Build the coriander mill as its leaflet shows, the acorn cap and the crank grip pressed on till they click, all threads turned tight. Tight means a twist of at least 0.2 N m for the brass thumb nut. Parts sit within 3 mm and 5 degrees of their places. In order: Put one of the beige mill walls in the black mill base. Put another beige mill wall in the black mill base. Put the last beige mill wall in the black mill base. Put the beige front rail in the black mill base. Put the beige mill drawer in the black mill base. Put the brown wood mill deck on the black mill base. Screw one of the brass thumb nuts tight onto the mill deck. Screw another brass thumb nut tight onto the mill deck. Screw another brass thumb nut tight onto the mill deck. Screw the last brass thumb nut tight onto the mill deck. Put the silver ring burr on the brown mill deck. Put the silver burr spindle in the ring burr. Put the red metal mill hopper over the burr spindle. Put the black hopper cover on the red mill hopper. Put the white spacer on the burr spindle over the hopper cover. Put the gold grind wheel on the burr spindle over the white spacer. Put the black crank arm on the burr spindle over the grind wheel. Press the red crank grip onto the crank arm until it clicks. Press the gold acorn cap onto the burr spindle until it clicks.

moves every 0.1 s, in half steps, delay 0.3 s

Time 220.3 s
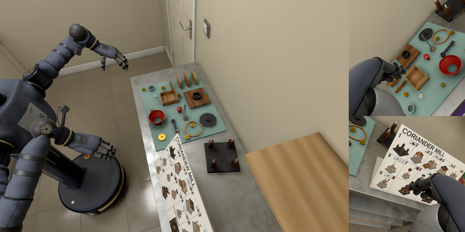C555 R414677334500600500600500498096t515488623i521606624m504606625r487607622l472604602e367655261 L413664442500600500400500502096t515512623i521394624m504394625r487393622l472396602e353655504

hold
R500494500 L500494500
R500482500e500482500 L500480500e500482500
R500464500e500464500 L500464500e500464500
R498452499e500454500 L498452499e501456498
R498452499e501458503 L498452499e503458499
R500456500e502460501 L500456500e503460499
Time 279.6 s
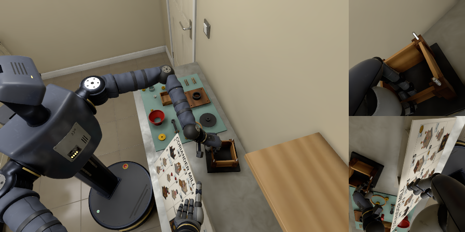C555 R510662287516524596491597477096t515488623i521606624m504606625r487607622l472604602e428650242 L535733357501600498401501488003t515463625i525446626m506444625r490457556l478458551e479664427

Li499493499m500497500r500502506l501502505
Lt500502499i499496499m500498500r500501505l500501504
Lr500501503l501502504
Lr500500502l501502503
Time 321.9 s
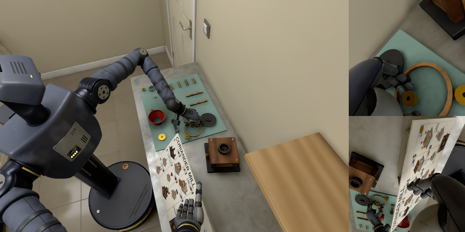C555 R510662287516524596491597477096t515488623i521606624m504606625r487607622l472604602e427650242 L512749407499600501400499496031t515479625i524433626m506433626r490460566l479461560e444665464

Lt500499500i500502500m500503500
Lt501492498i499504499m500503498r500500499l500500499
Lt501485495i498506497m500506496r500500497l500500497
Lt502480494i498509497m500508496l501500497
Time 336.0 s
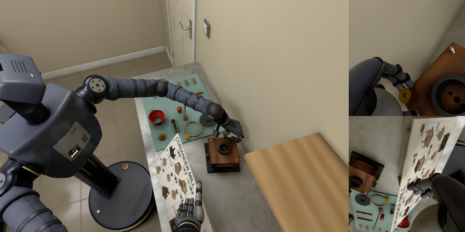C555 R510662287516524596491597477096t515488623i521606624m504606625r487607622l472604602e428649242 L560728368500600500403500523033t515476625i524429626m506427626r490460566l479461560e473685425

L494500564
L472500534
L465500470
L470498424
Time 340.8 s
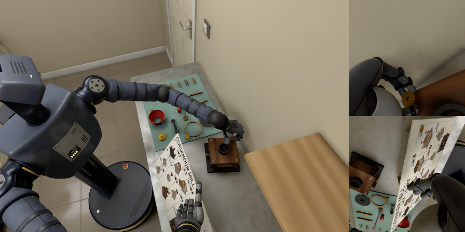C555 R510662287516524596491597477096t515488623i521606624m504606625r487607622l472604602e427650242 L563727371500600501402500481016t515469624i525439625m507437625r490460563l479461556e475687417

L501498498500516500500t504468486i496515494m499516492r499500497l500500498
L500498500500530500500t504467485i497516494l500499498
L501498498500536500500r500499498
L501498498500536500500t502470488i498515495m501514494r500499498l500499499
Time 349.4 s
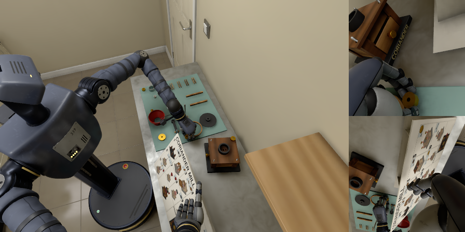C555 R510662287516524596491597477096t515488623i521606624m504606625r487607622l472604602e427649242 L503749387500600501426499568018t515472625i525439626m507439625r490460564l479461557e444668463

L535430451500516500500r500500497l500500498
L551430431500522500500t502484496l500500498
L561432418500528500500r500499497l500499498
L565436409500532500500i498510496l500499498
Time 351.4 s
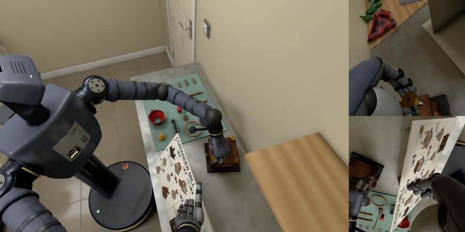C555 R510662287516524596491597477096t515488623i521606624m504606625r487607622l472604602e427649242 L536721343500600500471500596017t516471625i524439626m506439625r490457556l478458551e475686419

L498512499
L498512499
L498510499
L500510500
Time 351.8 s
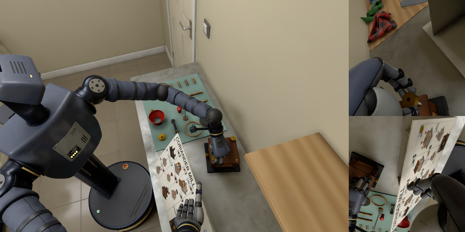C555 R510662287516524596491597477096t515488623i521606624m504606625r487607622l472604602e427649242 L536723343498600496471503596017t515471625i524439626m506439625r490457556l478458551e474687420

L500512500
L500510500
hold
hold
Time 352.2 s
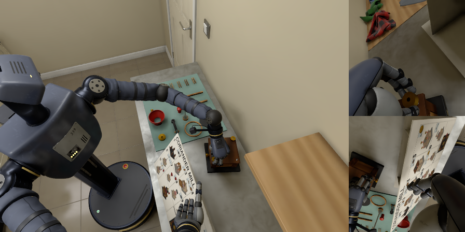C555 R510662287516524596491597477096t515488623i521606624m504606625r487607622l472604602e427649242 L536725342498600496471503596017t515471625i524439626m506439625r490457556l478458551e474688419

L500500500504500498500t501485496i498510497m500505498
L499500502508500496500t500494499i499504499m500502499
Lt500501500i500499500m500499500
L504500505t500502500i500498500m500498500
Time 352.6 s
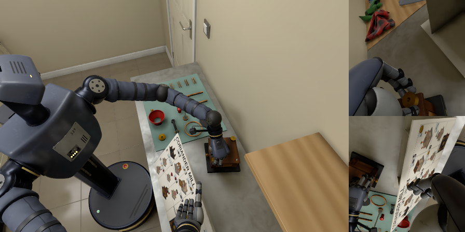C555 R510662287516524596491597477096t515488623i521606624m504606625r487607622l472604602e427649242 L536726342498600497471503596017t515471625i524439626m506439625r490457556l478458551e473689419

L520500520t500503500i500497500m500497500
L525500530t500504500i499497500m500496500
L481502511t500505500i499495498m500494500r500501502l500501501
L437502487t500503500i498499497m500495500r500502506l501502505
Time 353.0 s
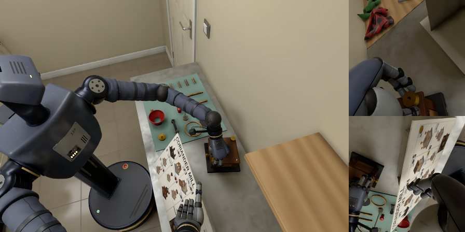C555 R510662287516524596491597477096t515488623i521606624m504606625r487607622l472604602e427649242 L536726343500600500472500596022t515473625i525435627m506437625r490457556l478458551e474688419

L450500469t500501500i499501497r500502504l500501504
L495500464i500501499r500502507l500501503
L543498483l501502503
L564502509i500501501r500501505l501501503
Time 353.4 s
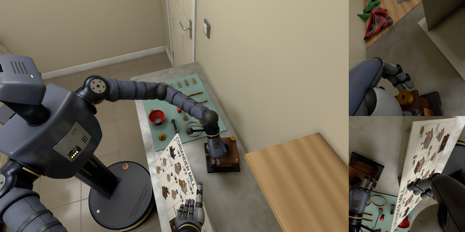C555 R510662287516524596490597477096t515488623i521606624m504606625r487607622l472604602e427649242 L531727343500600500471500596034t515477625i524429625m506428626r490458559l478460554e472688422

L547502534t498498499i500501501
L509500540t497495499l500500502e496490528
L455500519t499498500
L420498486l500500501
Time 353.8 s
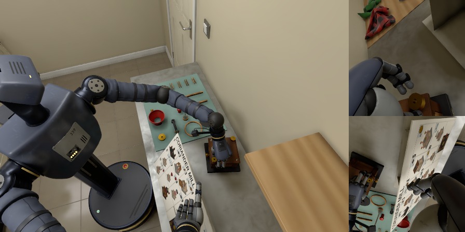C555 R510662286516524596491597477096t515488623i521606624m504606625r487607622l472604602e427649242 L540726342499600500471500596034t516479625i524429625m506430625r490460565l479462558e475688416

L446500466
L497500462m501504499
L545500481
L565502510
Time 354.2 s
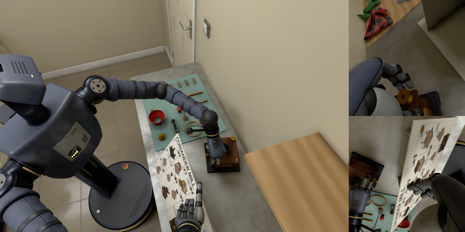C555 R510662287516524596491597477096t515488623i521606624m504606625r487607622l472604602e427650242 L531726343500600500471500596033t515476625i524429626m506427626r490460566l478462559e472688423

L548500537
L511500541t496495499
L457500517t500499499
L421498485
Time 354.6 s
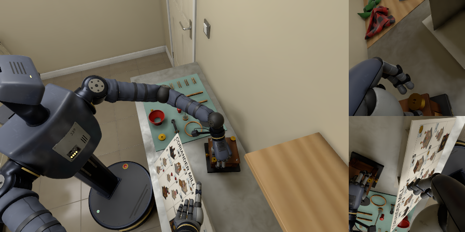C555 R510662287516524596491597477096t515488623i521606624m504606625r487607622l472604602e427650242 L540726342499600500471500596033t516478625i524430626m506430625r490460566l478461559e475687416

L444500464
L497500462
L546498483
L565504510
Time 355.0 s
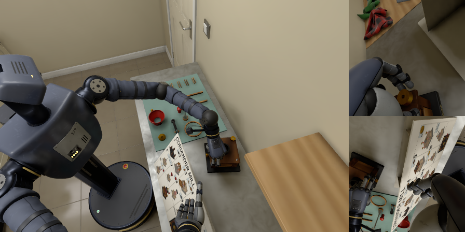C555 R510662287516524596491597477096t515488623i521606624m504606625r487607622l472604602e427650242 L531727343500600500471500596033t515476624i524429626m506427626r490460566l478461559e472688423

L546502535t497499500
L509500540t496495500
L455500519t499499500
L423496486
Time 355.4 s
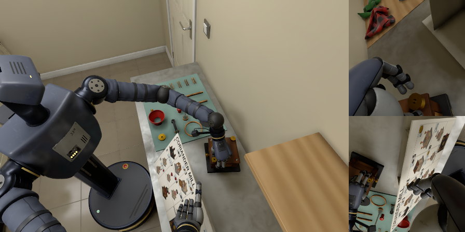C555 R510662287516524596491597477096t515488623i521606624m504606625r487607622l472604602e427650242 L540727342499600500471500596033t517478624i524430626m506430625r490460566l478461559e475687416

L447500464
L497500462
L545498484
L564502512
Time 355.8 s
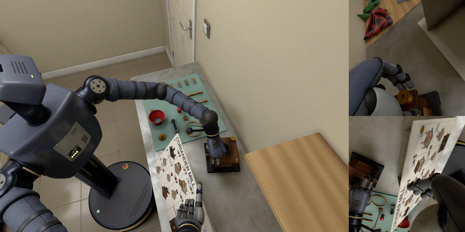C555 R510662287516524596491597477096t515488623i521606624m504606625r487607622l472604602e427650242 L531727343500600500471500596033t515476624i524429626m506427626r490460566l478461559e472688423

L547502534
L509500540t497496500
L455500519e481502548
L421498485t500499500
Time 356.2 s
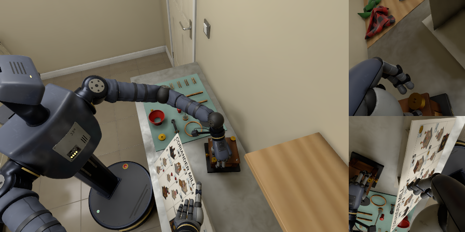C555 R510662287516524596491597477096t515488623i521606624m504606625r487607622l472604602e427650242 L540727342499600500471500596033t516478625i524430626m506430625r490460566l478461559e475688416

L445500463
L497500462
L545500484
L564504512
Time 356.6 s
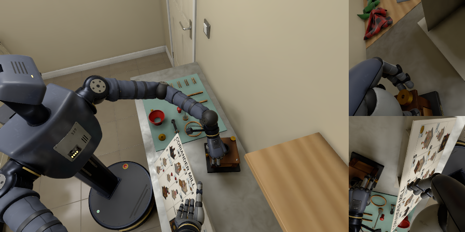C555 R510662287516524596491597477096t515488623i521606624m504606625r487607622l472604602e427650242 L531727343500600500471500596033t515476625i524429626m506427626r490460566l478461559e472688423

L547500534
L512500540t496496499
L457500517t499499500
L420498489
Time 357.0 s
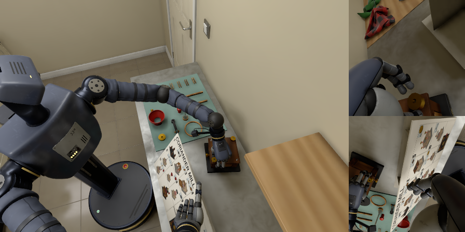C555 R510662287516524596491597477096t515488623i521606624m504606625r487607622l472604602e427650242 L540727342499600500471500596033t516478625i524430626m506430625r490460566l478461559e475687416

L434500484
L469500494
Lm500503499
Lm500501500
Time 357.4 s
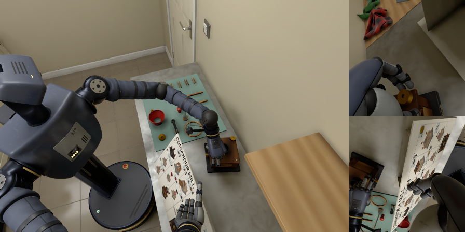C555 R510662287516524596491597477096t515488623i521606624m504606625r487607622l472604602e427650242 L531727344500600500471500596033t514476625i524429626m506426626r490460566l478461559e472688423

hold
hold
L510500480
L528502466
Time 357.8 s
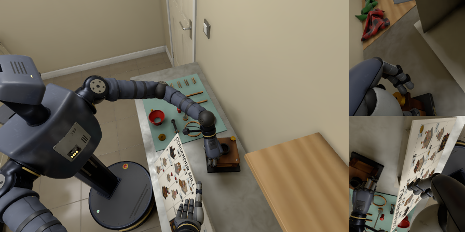C555 R510662287516524596491597477096t515488623i521606624m504606625r487607622l472604602e427650242 L529727344500600500471500596031t514476625i524430626m506430625r490460566l478461559e471689425

L552502482501500498500
L564500512
L546498535
L509500540t496495499
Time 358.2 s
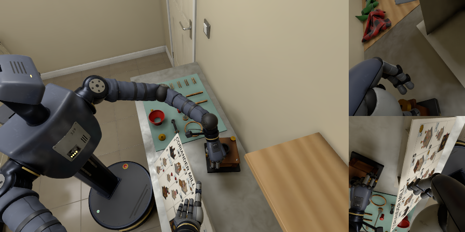C555 R510662287516524596491597477096t515488623i521606624m504606625r487607622l472604602e427650242 L533727340499600500472500596031t515476625i524430626m506431625r490460566l478461559e473689420

L458502518t500499500
L423498486
L447500464t501500500
L497500462
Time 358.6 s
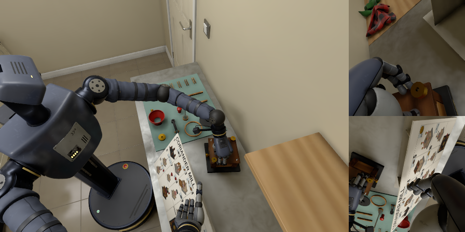C555 R510662287516524596491597477096t515488623i521606624m504606625r487607622l472604602e427650242 L539727346500600500471500596031t514476625i524430626m506431625r490460566l478461559e475687418

L545498484
L564502512
L549500535
L512500540t495495499
